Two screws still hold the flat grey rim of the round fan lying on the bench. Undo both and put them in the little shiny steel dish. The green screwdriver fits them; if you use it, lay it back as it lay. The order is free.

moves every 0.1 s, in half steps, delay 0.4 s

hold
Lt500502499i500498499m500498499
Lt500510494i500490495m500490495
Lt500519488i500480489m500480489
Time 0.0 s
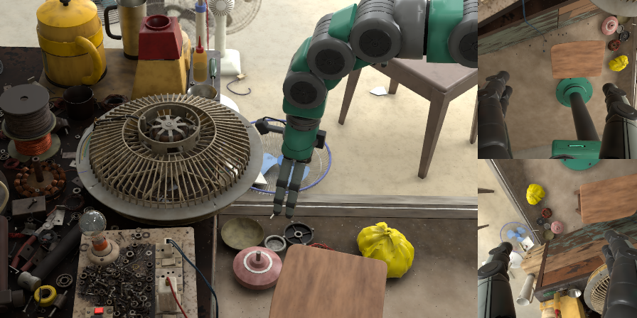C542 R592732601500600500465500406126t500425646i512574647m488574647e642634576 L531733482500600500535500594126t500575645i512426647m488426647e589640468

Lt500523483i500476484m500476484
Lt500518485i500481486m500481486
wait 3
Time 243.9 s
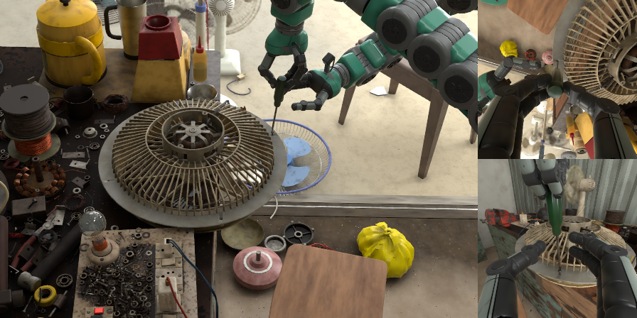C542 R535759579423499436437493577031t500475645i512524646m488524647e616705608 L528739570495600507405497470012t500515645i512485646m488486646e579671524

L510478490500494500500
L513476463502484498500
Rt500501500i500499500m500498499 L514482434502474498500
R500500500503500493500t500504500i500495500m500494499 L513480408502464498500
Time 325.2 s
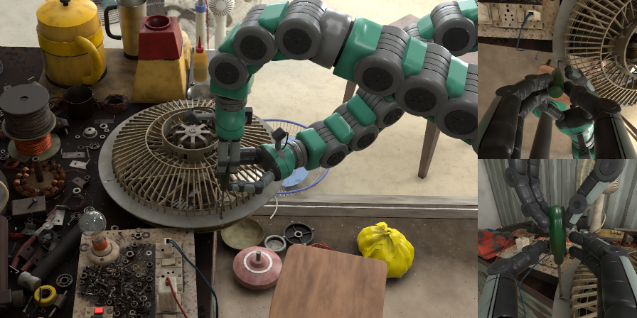C542 R499751503413497451451497587031t500476645i512524647m488524647e595702549 L498741503497600498472501596012t500515644i512485647m488487646e561669488

L498502500500462500500
L498502500500486500500
hold
L500502498
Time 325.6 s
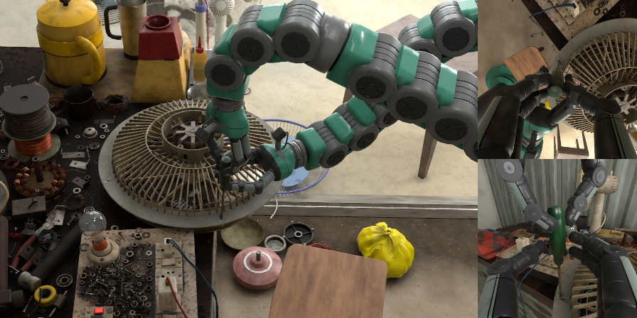C542 R499751503413497451451497587031t500476645i512524647m488524647e595702549 L498741503499600499418500558012t500515644i512485647m488487646e560673490

Rt500503500i500497500m500497500
Rt500505500i500495500m500495500
Ri500495500
Rt500505500i500495500m500495500
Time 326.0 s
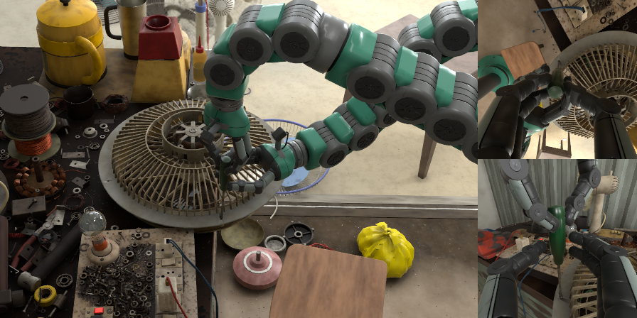C542 R499751503413497451451497587031t500476645i512524647m488524647e595702549 L498741503499600499415500552012t500515644i512485647m488487646e560673490

Rt500505500i500495500m500495500
Rt500501500i500499500m500499500
Rt500506497i500495498m500496498
Rt500512495i500491496m500491496
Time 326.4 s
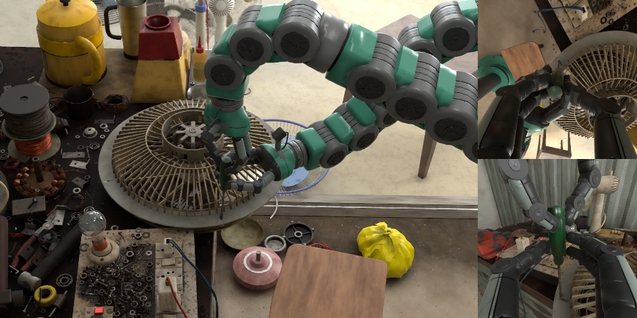C542 R499751503413497451451497587021t500481646i512519647m488519647e595702549 L498741503499600499415500552012t500515644i512485647m488487646e560673490

Rt500516493i500487495m500488495
hold
Rm500488496
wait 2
Lt500487495i500512496m500511496
Lt500499500i500501500m500501500
Lt500501500i500499500m500499500
Lt500501500i500499500m500499500
Lt500502500i500499500m500498500
Lt500502500i500498500m500498500
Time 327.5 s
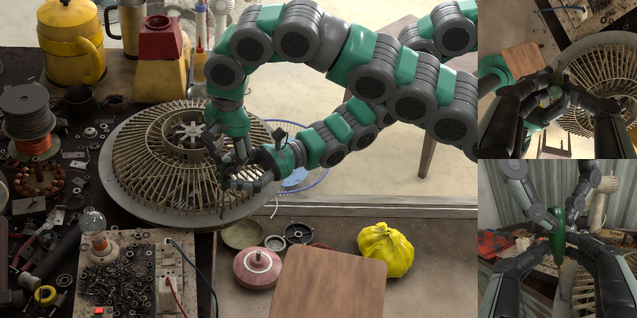C542 R499751503413497450451497587018t500482645i512518646m488518646e595702549 L498741503499600499415500552014t500516645i512484647m488486647e560673490

Lt500508500i500492499m500491499
Lt500508500m500490499
Lt500505501i500495500m500493500
Lt500502500m500498500
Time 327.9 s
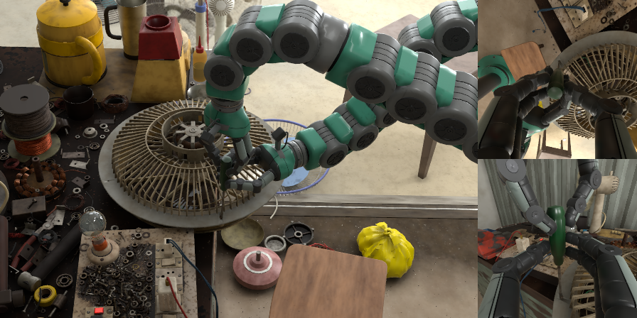C542 R499751503413497451451497587018t500482645i512517646m488518646e595702549 L498741503499600499415500552019t500518645i512482647m488483647e560673490

L500498500500512502500
L500496500503534504500m500501500
L502494500503562506500
L502498500499592504500
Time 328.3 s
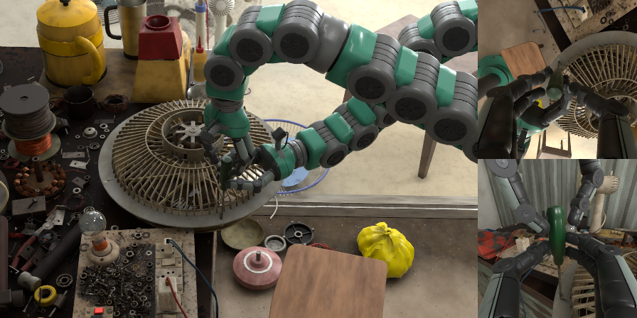C542 R499751503413497451451497587018t500482645i512517646m488518646e595702549 L498741503499600499415500553033t500525645i512475647m488475646e560673490

L502500502496610503500
L502498500496616501500
L502498500496618501500
L502500500496618501500
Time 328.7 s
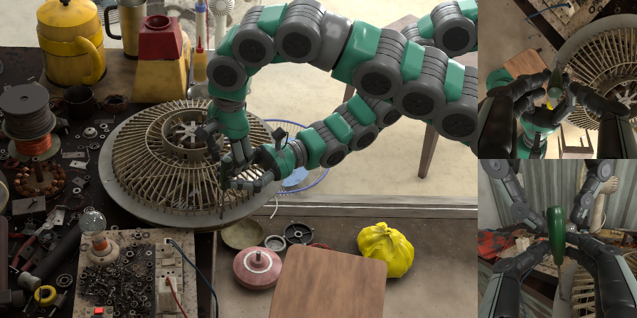C542 R499751503413497451451497587018t500482645i512517646m488518646e595702549 L498741503496600500443497582033t500526645i512475647m488476646e562668487

L502500500496618501500
L500500498496618501500
L500500498496618501500
L499500496494618503500
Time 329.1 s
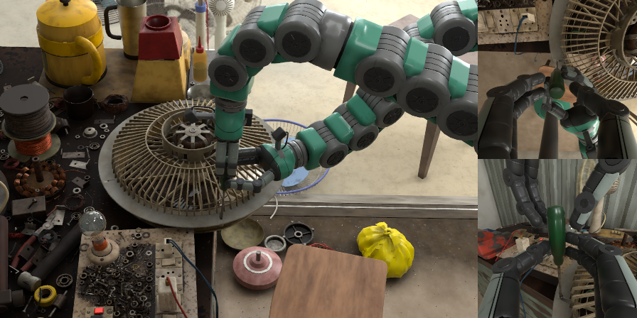C542 R499751503413497451451497587018t500482645i512517646m488518646e595702549 L499740503496600501523500597033t500526645i512475647m488476646e562666485

L500500498494618503500
L502500498496618501500
L502502498496618499500
L499502496496618501500
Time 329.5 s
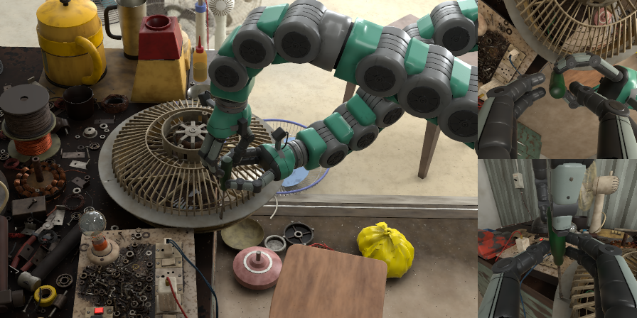C542 R499751503413497451451497587018t500482645i512517646m488518646e595702549 L499740503495600501588504548033t500526645i512475647m488476646e562665483

L498502498494618501500
L498500500494618501500
L498500498494618501500
L498498500496618501500
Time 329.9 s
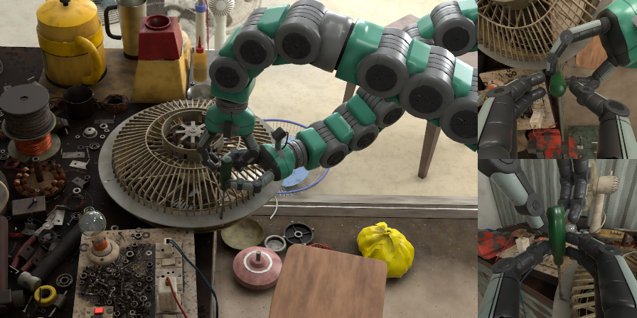C542 R499751503413497451451497587018t500482645i512517646m488518646e595702549 L499740502495600502594505466033t500526645i512475647m488476646e562665481

L498498500496618501500
L496500501496618501500
L498500500496618501500
L498500500496618501500
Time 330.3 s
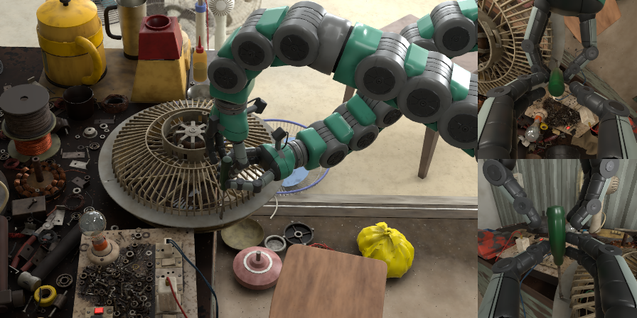C542 R499751503413497451451497587018t500482645i512517646m488518646e595702549 L498740502496600501538503407033t500526645i512475647m488476646e561666480

L498500500496618503500e492522481
L498500502496618503500e488532478
L500502502496616501500e491524485
L501502504496612501500e492520491
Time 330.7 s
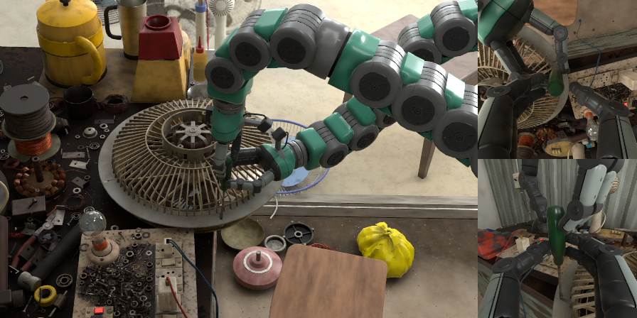C542 R499751503413497451451497587018t500482645i512517646m488518646e595702549 L498740502496600502456500410033t500526645i512475647m488476646e559669478

L502502502496600501500e498508498
L500500500496580501500e503492506
L500498502498556500500e507482513
L500500500498528500500
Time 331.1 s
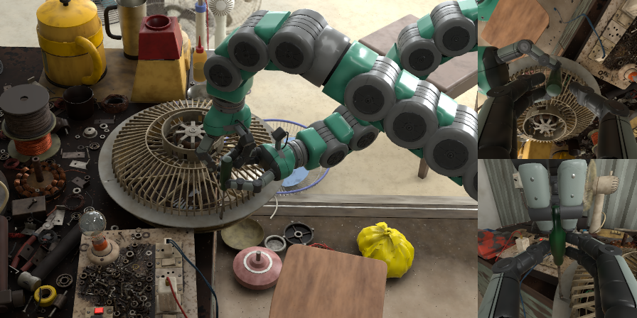C542 R499751504413497451451497587018t500482645i512517646m488517646e595702549 L498740503496600501404497471033t500526645i512475647m488476646e557674475

hold
L500500502500502500500
hold
hold
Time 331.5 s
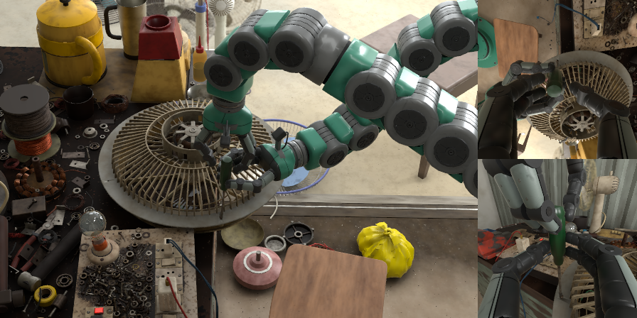C542 R499751503413497451451497587018t500482645i512517646m488518646e595702549 L498740503497600501401497513033t500526645i512475647m488476646e558672476

hold
L502500502t500498501i500504500m500502501
Lt500496501i500506500m500504501
Lt500496500m500505500
Lt500494500i500506500m500506500
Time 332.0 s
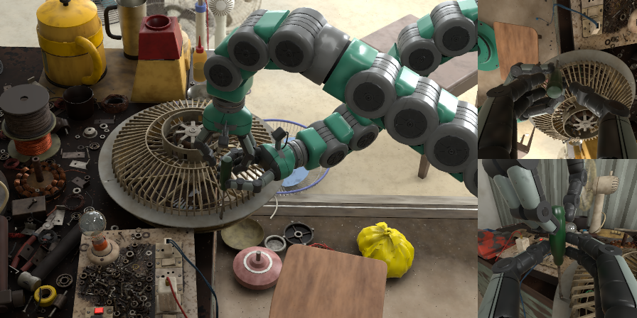C542 R499751503413497451451497587018t500482645i512517646m488517646e595702549 L498740503497600501401496514033t500526645i512475647m488476646e558672477

Lt500494500i500506500m500506500
Lt500495500i500506500m500506500
Lt500494500i500501500m500506500
Lt500499499i500500499m500506499
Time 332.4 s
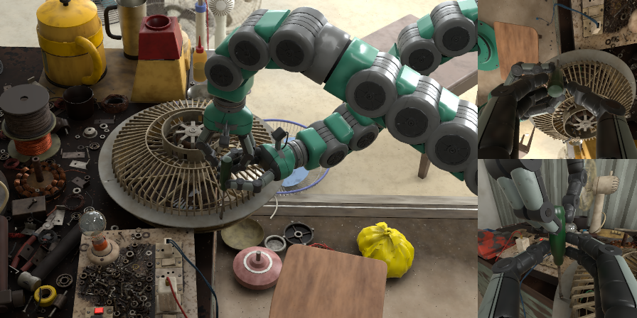C542 R499751503413497451451497587018t500482645i512517646m488518646e595702549 L498740503497600501401497514023t500521646i512481647m488480647e558672477

Lt500494497i500507497m500504498
Lt500485493i500516494m500511495
Lt500479490i500519493m500515493
Lt500480491
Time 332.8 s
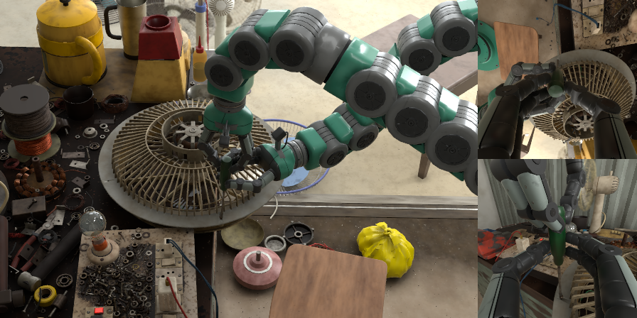C542 R499751503413497451451497587018t500482645i512517646m488518646e595702549 L498740503497600501401497514015t500517645i512483647m488486647e558672477

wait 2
L500502500
Rt500511496i500491497m500491497
Rt500504499i500497499m500497499 L500502500
Rt500499500i500501500m500501500
Rt500499500i500501500m500501500
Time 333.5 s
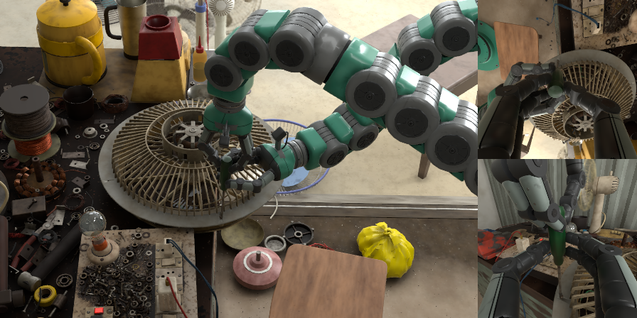C542 R499751503413497451451497587018t500482645i512517646m488517646e595702549 L498740503497600501401497514012t500515645i512485647m488487646e558672477

Rt500498500i500502500m500502500
Rt500498500i500502500m500502500
Rt500497500i500503500m500503500
Ri500503500 Lt500479489i500519492m500515493
Rt500498500m500502500 Lt500476488i500521491m500517492
Rt500498500 Lt500474486i500523490m500519491
Ri500501500m500501500
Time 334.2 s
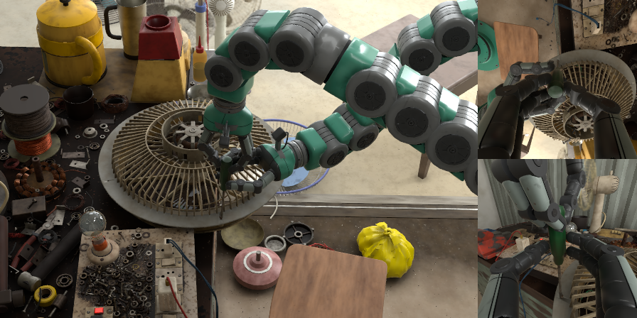C542 R499751503413497451451497587027t500478645i512522646m488522646e595702549 L498741503497600501401497514012t500515645i512485646m488487646e558672477

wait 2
L498502500500478500500
L498502498502452498500
L498502498504420497500
L497502496505396495500
L499502496505384495500
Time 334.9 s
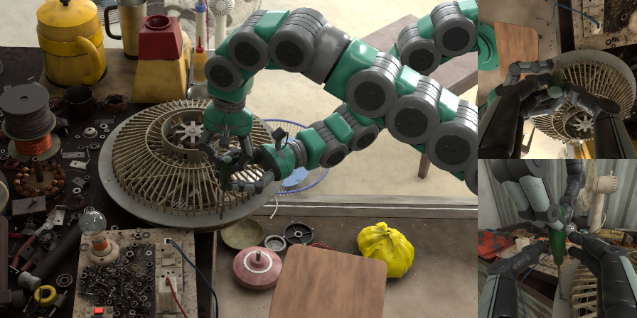C542 R499751503413497451451497587030t500476645i512523646m488523646e595702549 L498741503497600501400497509011t500515644i512485646m488487646e558672477

L499502494507382497500
L501502496506382499500
L502500498506380499500
L504500499504380497500
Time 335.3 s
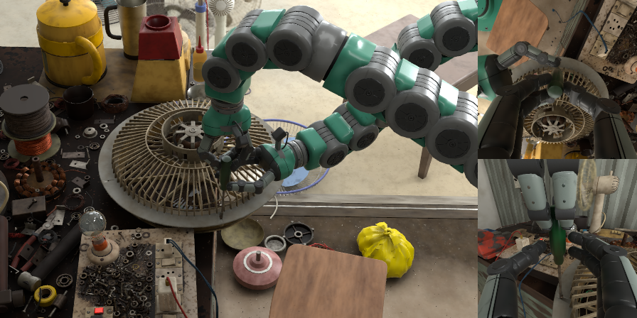C542 R499751503413497451451497587030t500476645i512523646m488523646e595702549 L498741503499600503416501445011t500515644i512485646m488487646e557670478

L502500500504380499500
L502500500504382499500
L504502499504382499500
L504502499506380499500
